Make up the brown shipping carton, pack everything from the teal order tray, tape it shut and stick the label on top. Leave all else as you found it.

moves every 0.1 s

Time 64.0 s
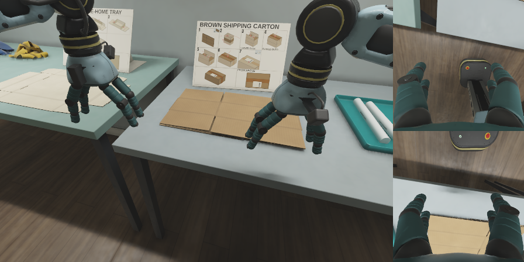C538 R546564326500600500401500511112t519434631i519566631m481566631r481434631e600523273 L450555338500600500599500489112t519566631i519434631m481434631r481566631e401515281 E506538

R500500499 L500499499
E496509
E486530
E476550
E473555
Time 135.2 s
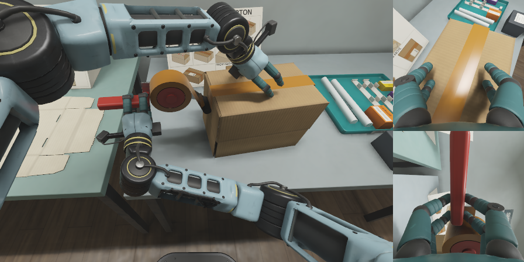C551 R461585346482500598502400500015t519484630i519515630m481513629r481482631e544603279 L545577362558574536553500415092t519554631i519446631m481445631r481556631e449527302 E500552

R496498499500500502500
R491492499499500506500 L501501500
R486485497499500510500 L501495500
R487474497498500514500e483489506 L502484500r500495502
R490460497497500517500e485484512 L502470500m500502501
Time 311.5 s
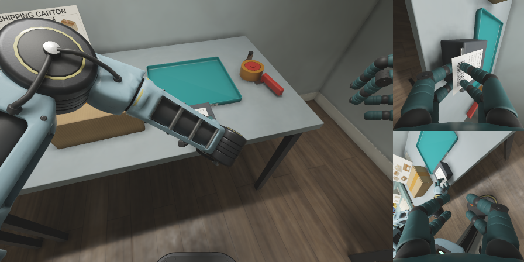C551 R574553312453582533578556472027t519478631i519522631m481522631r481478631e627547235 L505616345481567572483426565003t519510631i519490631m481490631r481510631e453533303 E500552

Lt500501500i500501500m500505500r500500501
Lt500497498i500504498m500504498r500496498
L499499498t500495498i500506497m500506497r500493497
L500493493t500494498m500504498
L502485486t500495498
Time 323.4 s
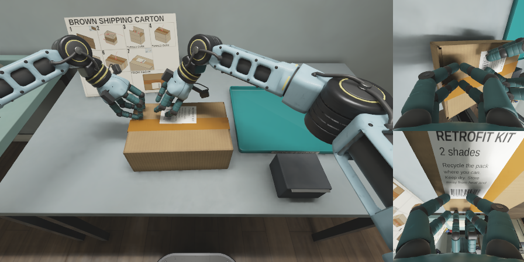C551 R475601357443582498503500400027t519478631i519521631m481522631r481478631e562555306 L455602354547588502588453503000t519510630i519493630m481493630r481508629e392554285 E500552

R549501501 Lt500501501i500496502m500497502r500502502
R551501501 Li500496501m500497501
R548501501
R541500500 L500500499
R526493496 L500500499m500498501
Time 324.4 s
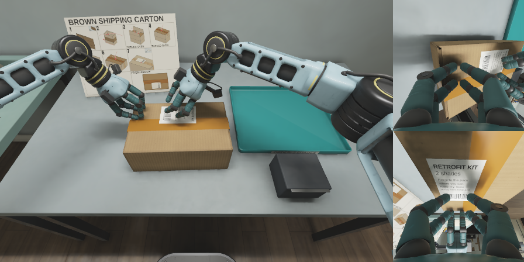C551 R480597352443582498503500400028t519478631i519523632m481522631r481478631e573553304 L454602353547588502588453503004t519510631i519490631m481491630r481510631e392554285 E500552

R452511493i500499499 Lm500496501
R472513496
R495510498 Li500499501m500496502
R513505499 Lm500495502
R529501501e524499497
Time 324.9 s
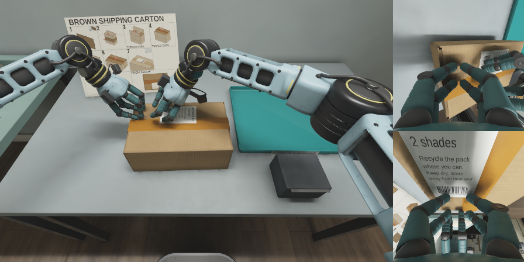C551 R473601351443582498503500400027t519478631i519521630m481522631r481478631e565555306 L454602354547588502588453503004t519510631i519490631m481491631r481510631e392554285 E500552

R541501501i500501501
R549501501
R551501501 Lm500495502
R548502501
R543500500i500502501 Li500498500
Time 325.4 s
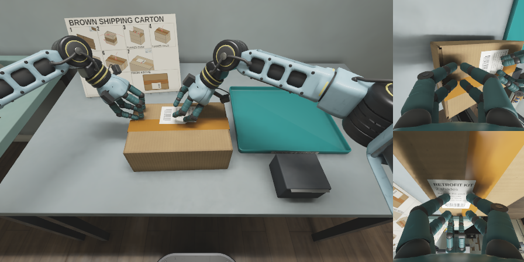C551 R490601352443582499503500400027t519478631i519521631m481522631r481478631e579555303 L454603354547588502588453503004t519510631i519490631m481491631r481510631e392554285 E500552

R536492495
R532480488 L500499498m500494502
R532465479i500501500 L495490493
R535455470 L487479486i500499501
R540452461i500499499 L478465477500500500500i500500501
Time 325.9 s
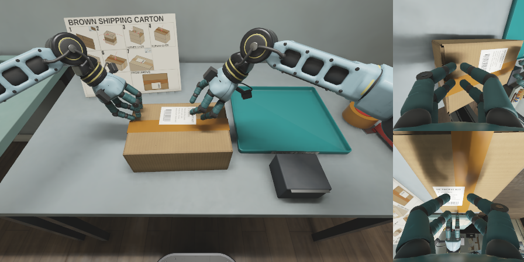C551 R503591345443582499503501400029t519478631i519523631m481522631r481478631e591551297 L452599351547588502588453503005t519510631i519489631m481486632r481510631e390553283 E500552

R543453454 L470455468i500501500m500502499
R545457450499499500500 L465451459m500504499
R545459448 L462454452
R545461447 L461457447
R543463448 L460460445
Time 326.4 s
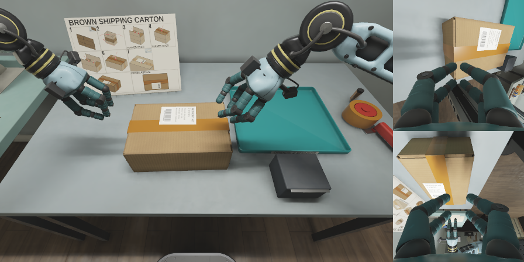C551 R520574327442582500502501400027t519478631i519522631m481522631r481478631e609546283 L438582335547588503588453503004t519510631i519489631m481489632r481510631e379549268 E500552

R537468454 L460460444
R530475463 L461462445
R519484476 L467468453
L474475462
L483484476
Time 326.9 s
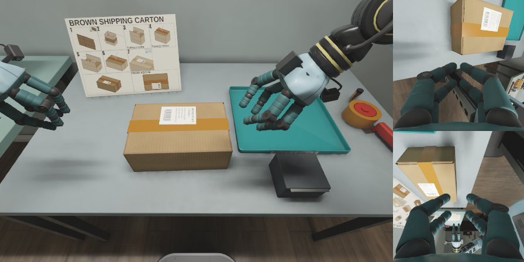C551 R529567316442582499503501400027t519478631i519522631m481522631r481478631e618544272 L425569317547588503588453503004t519510631i519489631m481489632r481510631e373547250 E500552

R502499498
hold
hold
hold
hold
Rt500494500i500506500m500506500r500494500 Lt500506500i500495500m500495500r500506500
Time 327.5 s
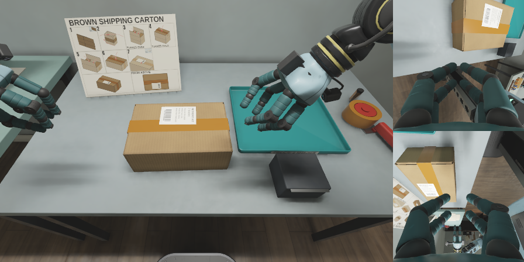C551 R529566316443582498503500400028t519478631i519522631m481522631r481478631e618544272 L423568315547588502588453503005t519510631i519489631m481489632r481510631e373547247 E500552

Rt500484500i500516500m500516500r500484500 Lt500518500i500483500m500483500r500518500
Lt500523500i500477500m500477500r500523500
Ri500511500
hold
Lm500496499
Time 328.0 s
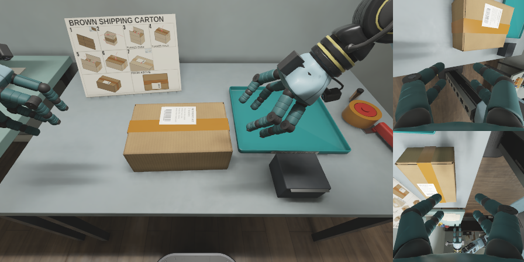C551 R529566316443582498503500400059t519462631i519537631m481537631r481463631e618544272 L423568315547588502588453503051t519534631i519467631m481467632r481533631e373547247 E500552

hold
hold
hold
hold
hold
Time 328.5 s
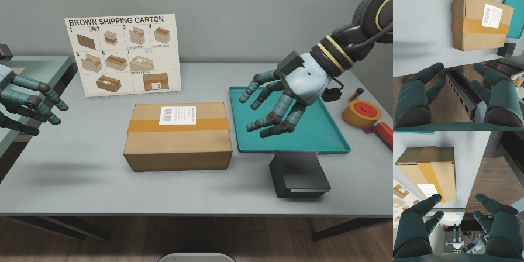C551 R529566316443582498503500400059t519462631i519538631m481537631r481462631e618544272 L423568315547588502588453503052t519534631i519466631m481466631r481534631e373547247 E500552

hold
hold
hold
hold
hold
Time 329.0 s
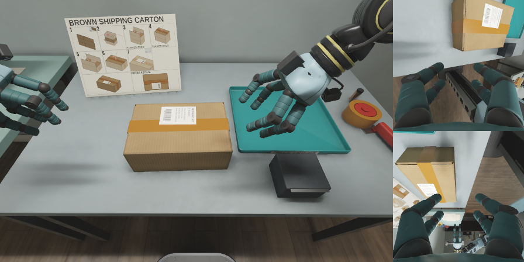C551 R529566316443582498503500400059t519462631i519538631m481537631r481462631e618544272 L423568315547588502588453503052t519534631i519466631m481466631r481534631e373547247 E500552

done
